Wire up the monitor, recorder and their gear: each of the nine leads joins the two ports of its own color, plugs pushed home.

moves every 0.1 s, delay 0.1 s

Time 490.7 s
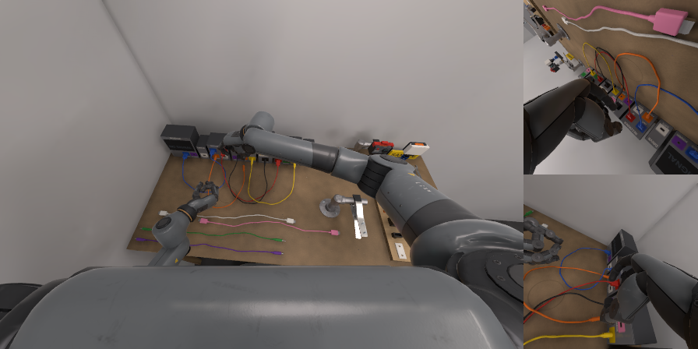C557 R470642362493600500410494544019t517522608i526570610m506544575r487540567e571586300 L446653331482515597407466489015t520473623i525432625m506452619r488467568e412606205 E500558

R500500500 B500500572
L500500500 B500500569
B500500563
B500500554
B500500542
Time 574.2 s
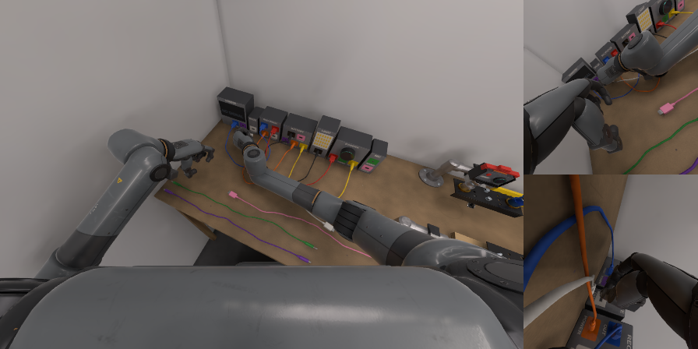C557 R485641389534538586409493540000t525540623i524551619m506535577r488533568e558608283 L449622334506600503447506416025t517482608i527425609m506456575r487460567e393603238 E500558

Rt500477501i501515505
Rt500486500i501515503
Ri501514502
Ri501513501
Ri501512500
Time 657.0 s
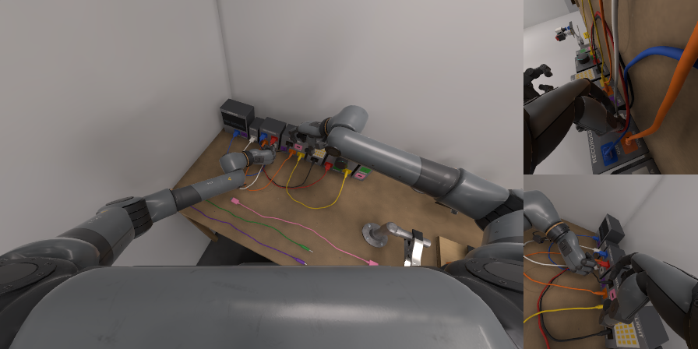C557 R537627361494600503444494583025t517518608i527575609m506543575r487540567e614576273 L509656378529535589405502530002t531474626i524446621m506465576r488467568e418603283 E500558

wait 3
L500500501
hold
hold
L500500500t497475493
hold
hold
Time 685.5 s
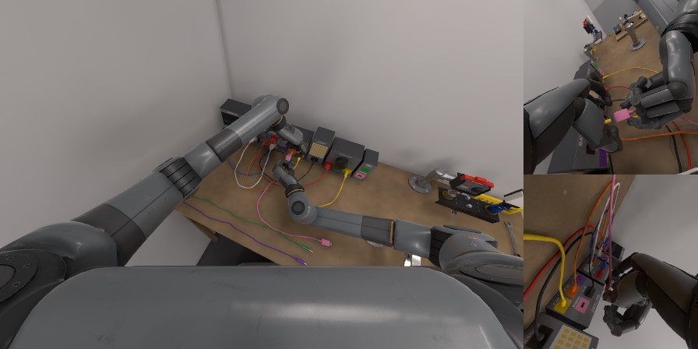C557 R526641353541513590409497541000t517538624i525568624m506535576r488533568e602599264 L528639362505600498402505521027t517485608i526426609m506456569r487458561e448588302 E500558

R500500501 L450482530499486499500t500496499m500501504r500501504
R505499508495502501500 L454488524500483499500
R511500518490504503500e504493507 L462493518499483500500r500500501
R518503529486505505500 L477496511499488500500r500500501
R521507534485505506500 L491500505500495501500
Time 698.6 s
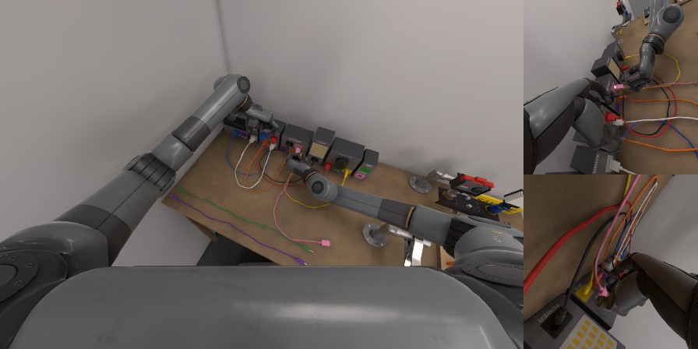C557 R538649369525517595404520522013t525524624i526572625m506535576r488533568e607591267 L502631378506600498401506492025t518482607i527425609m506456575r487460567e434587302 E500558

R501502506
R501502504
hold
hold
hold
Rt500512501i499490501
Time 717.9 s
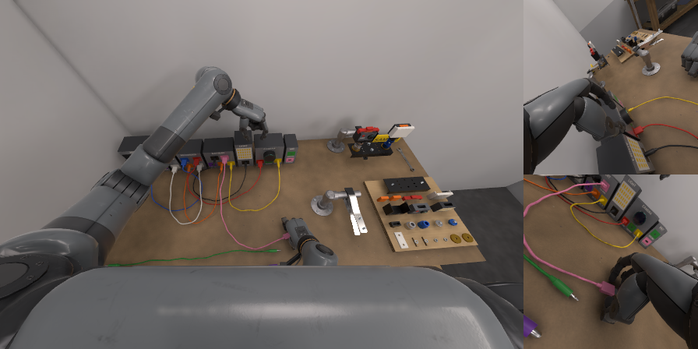C557 R525667289498600505483495598017t517523607i526570609m506544575r487540566e598599207 L494616363506600498401506492013t525476624i526429624m506465577r488467568e418591295 E500558

hold
hold
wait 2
Rt500502501i500498500
R500500500t500505501i500495500
Rt500505500
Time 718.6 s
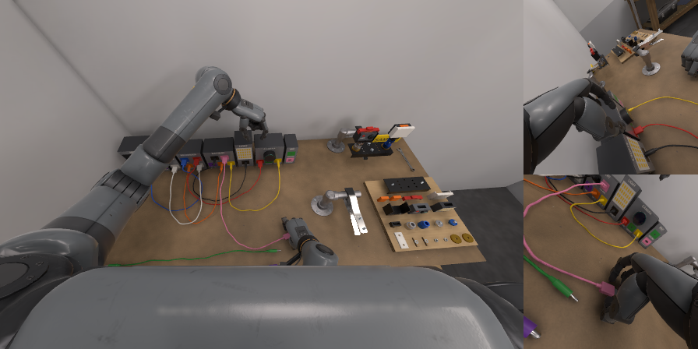C557 R525667289498600505483495598016t517524608i526569609m506544575r487540566e598599207 L494616362506600498401506492013t525476624i526429624m506465577r488467568e418591295 E500558

Ri500495500
Ri500495500
Rt500501500i500495500
Rt500502500i500495500
Rt500503500
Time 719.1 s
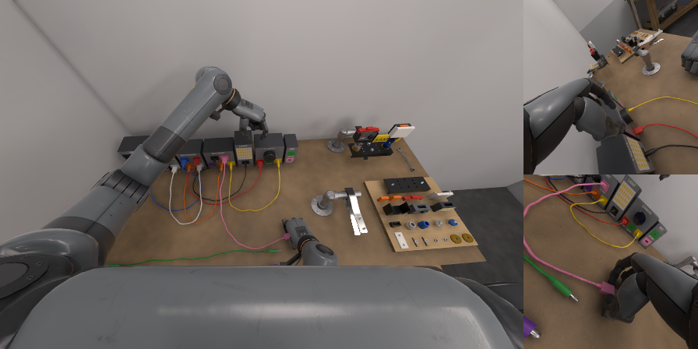C557 R525667289498600505483495598008t517528607i525561609m506544575r487540566e598599207 L494616362506600498401506492013t525476624i526429624m506465577r488467568e418591295 E500558

R500501500t500500499i500498499m500500499
Rt501502498i500497497m500500497r500500497
hold
R500501500t501504499i500496498m500500497r500500497
Rt500503500m500500497r500500497
R500501500m500500497r500500497
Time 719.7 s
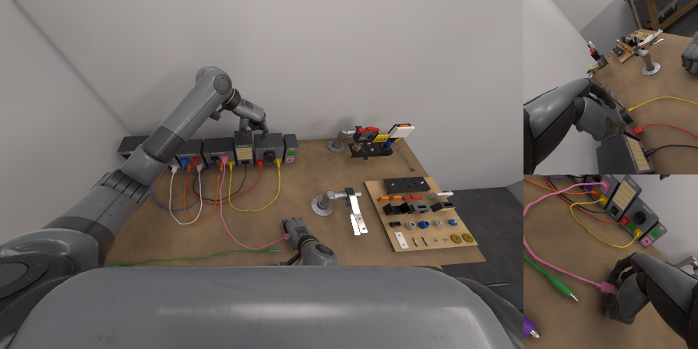C557 R525668289498600505483495598006t518530606i525560608m506544572r487540564e598599207 L494616362506600498401506492013t525476624i526429624m506465577r488467568e418591295 E500558

Rm500500497r500500497
hold
Rm500500497r500501498
hold
hold
R500495500t500504499i499495498m500501498r500501499 L502502492503500500500
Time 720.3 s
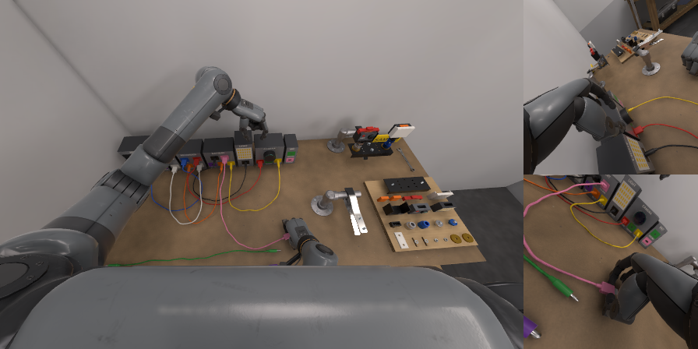C557 R525667289498600505483495598006t517530607i525560609m506544567r487541559e598599207 L494616362506600498401506492013t525476624i526429624m506465577r488467568e418591295 E500558

R500486501t501507498i499491496m500501499 L504505481506500501500
R501474505500497500500t501510496i499489494m500501499r500501499 L507509464511500502500
R501466511500492500500t502511496m500500499r500501499 L510512450516499502500
R503470524500484500500t502512496i499488494m500500498r500501499 L513514441519499502500
R504479536500477500500r500500499e534485555 L514515438520500503500
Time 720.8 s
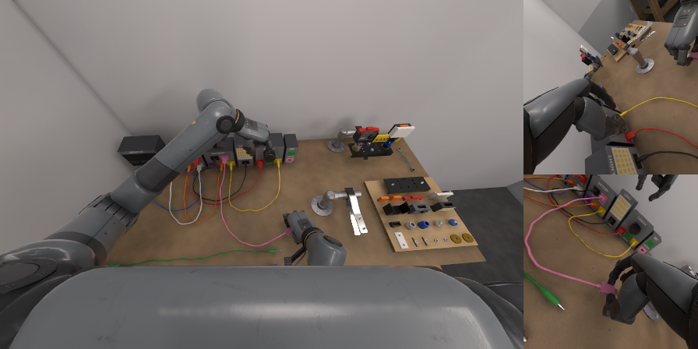C557 R526656293497600504474495596006t517530607i525559609m506545565r486543558e602598210 L498620346503598518400505491013t525476624i526429624m506465577r488467568e412599283 E500558

R505485542500473500500r500500499 L514515439520500503500e489522447
R506488544500473500500 L515515441521500502500e495522444
R506491542500474500500 L518517447523500502500e501520444
R506493541500474500500 L521519455525499503500
R506495543500473501500 L528521479528499503500
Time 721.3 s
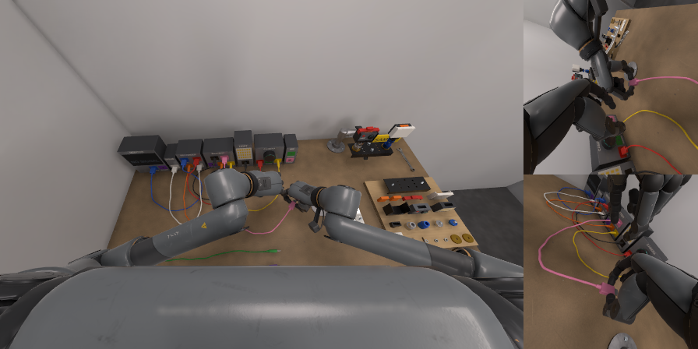C557 R528649315497600503431495572006t516530608i525559610m506545564r486543557e618585242 L507627315499583556400504492013t525476624i526429624m506465577r488467568e406611254 E500558

R507497545499474501500 L535524508529500503500
R508499547499474500500e493470554 L537525530526500503500
R507501545500475500500e487488542 L534523542522500503500
R504500537500478501500e484501532 L528518543519499502500
R502499528500482501500e485504525 L522514536515499501500
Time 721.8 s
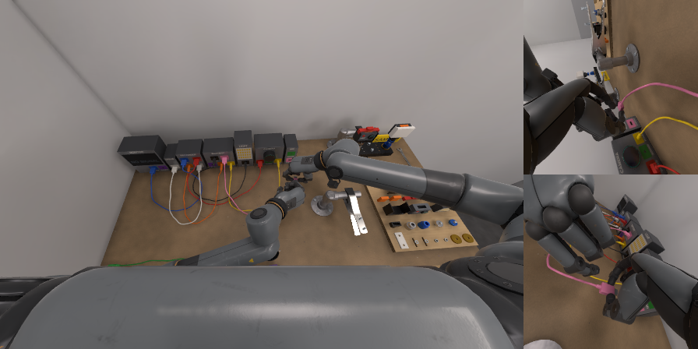C558 R532648339495600501405495531006t516530608i525559610m506545564r486543557e617569271 L525638323494549587400502492013t525476624i526429624m506465577r488467568e422619244 E500558

R501499516500489500500 L514509523510500501500
R500499507500495500500 L505504513505500501500
R500500502 L500501507
L499500503501500500500
hold
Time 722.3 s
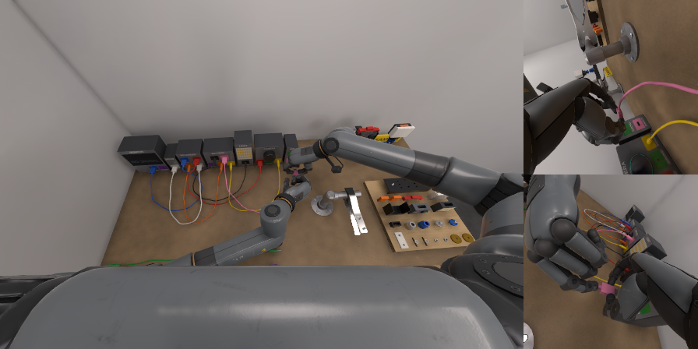C557 R532647345495600500402495517006t516530608i525559610m506545564r486543557e612571279 L531641332493538592400502492013t525476624i526429624m506465577r488467568e431621247 E500558

hold
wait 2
L499500501
hold
L499499501
hold
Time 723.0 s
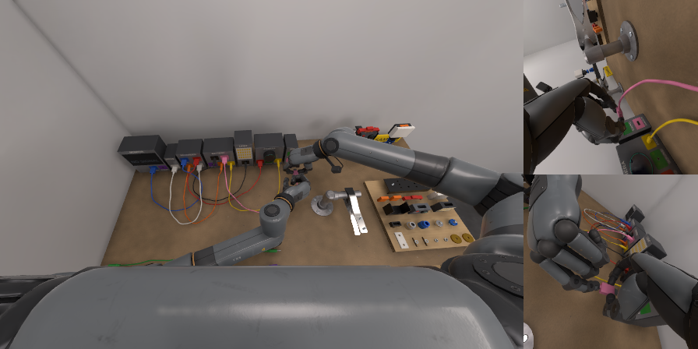C557 R532647345495600500402495517006t516530608i525559610m506545564r486543557e612571279 L530641332493537592400502492013t525476624i526429624m506465577r488467568e431621248 E500558

hold
hold
L504502502501500500500
L507504505503501500500
L509505509504501500500
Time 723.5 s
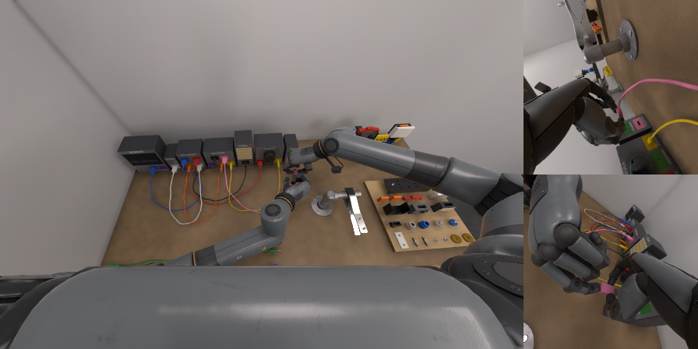C557 R532647345495600500402495517006t516530608i525559610m506545564r486543557e612571279 L532642333494536593400502492013t525476624i526429624m506465577r488467568e432621248 E500558

L508506512503501500500
L504504510
L501501505
Rt504512495i499488493
L499500501
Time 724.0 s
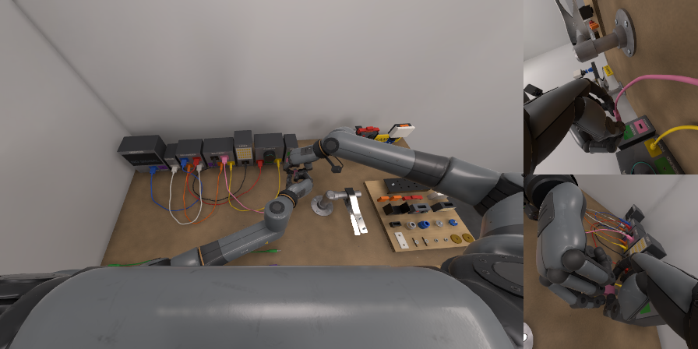C557 R532647346495600500402495517006t516530608i525559610m506545564r486543557e612571279 L534644337495533594400502494012t525476624i526429624m506465577r488467568e435621251 E500558

hold
R500500499
hold
hold
L501500501501496499500
L502500501501493499500
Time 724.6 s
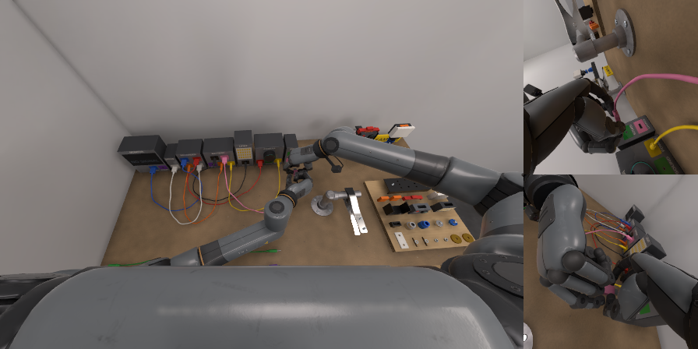C557 R532647346495600500402495517006t516530607i525559610m506545564r486543557e612571279 L534644337494533594400502493012t525476624i526429624m506465577r488467568e435621251 E500558

L503500500500492499500
L502499500500492499500
L501499500
hold
hold
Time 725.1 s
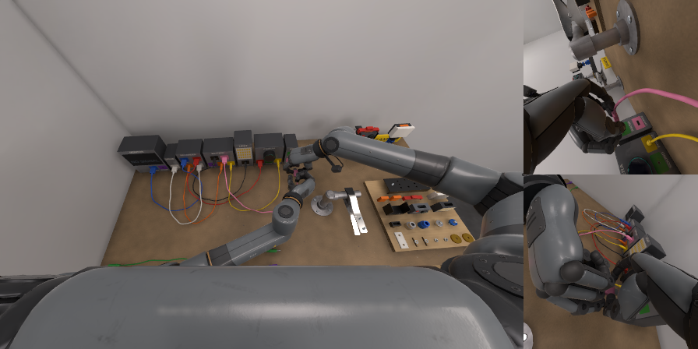C557 R532647346495600500402495517006t516530607i525559610m506545564r486543557e612571279 L535644337484533593402503482012t525476624i526429624m506465577r488467568e441622248 E500558

Lt501497500i500502500
Lt500488500i499510501
Li498521493
Li498521493
Lt500491499i498521492
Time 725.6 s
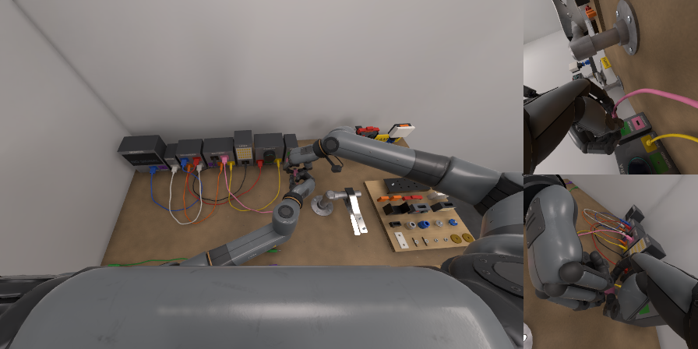C557 R532647346495600500402495517006t517530607i525559610m506545564r486543557e612571279 L535644337484533593402503482001t525470625i525439623m506465577r488467568e441622248 E500558

Lt501484496i498520490
Lt502478494
Lt503472490i499519490
R501501499500499500500 Lt503470489
Lt503468488
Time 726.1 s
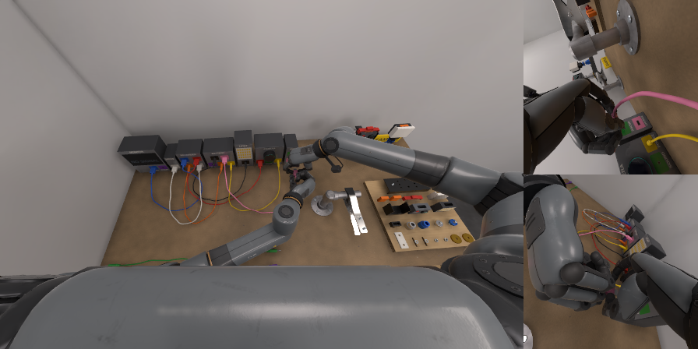C557 R532647346495600500402495517006t518530607i525559610m506545564r486543557e612571279 L535644337484533593402503482001t525470625i525441622m506465577r488467568e441622248 E500558

Lt503466486
hold
hold
hold
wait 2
Rt502507498i499492496
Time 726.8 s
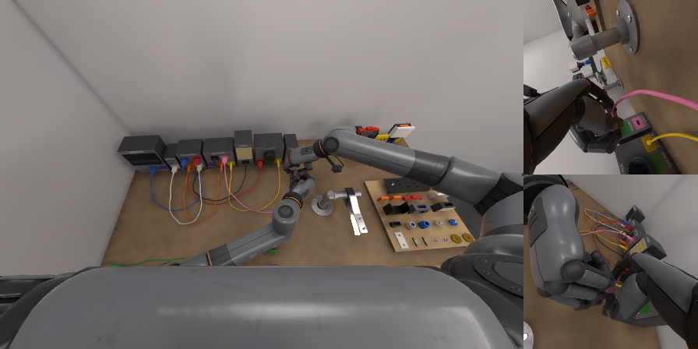C557 R532647346495600500402495517006t517530607i525559610m506545564r486543557e612571279 L535644337484533593402503482000t525468625i525439623m506465577r488467568e441622248 E500558

Rt501501500i500498500 L501498500
R500500500t500499500i500501500
R500499501t500498500i500502500 L500498500
R499499501t500498500i500502500 L500497500
R499498502t500497500i500503500
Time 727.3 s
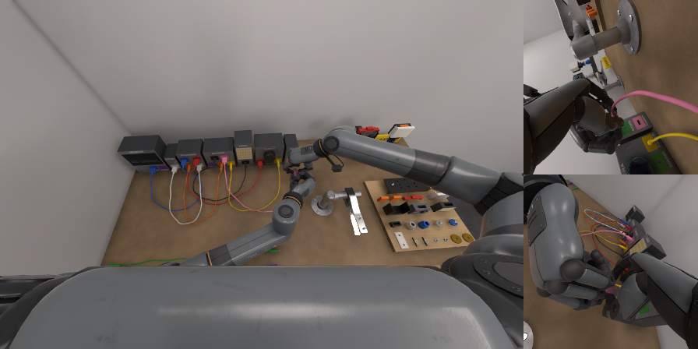C557 R532646346495600500402495517008t517528607i525561610m506545564r486543557e612571279 L535643338484533593402503482000t525467625i525438623m506465577r488467568e441622248 E500558

R500492504t501492501i501509499m500499503r500499503
R503485506t501486500i501513499m500499507r500499505
R516479510t501491500m500498507r500499505
R530474513500502500500t500497500m500500506r500499505
R538471513499509500500m500501505r500499505
